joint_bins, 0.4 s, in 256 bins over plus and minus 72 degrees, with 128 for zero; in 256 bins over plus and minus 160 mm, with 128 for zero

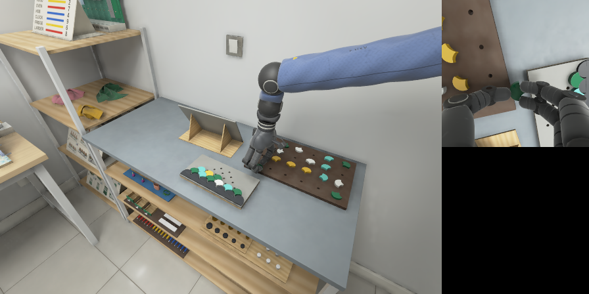R joints 108 24 -116 101 -68 15 27, 760 -63 52, -3 3 -100, -75 66 4, 14, tips 0 -19 158, 15 17 160, -15 18 160. Torso joints 602. Camera 143 7 630, 78 10 -62, 13 -99 0

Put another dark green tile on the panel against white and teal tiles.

127 117 132 133 129 127 127 0 128 128 128 128 128 128 128 128 128 128
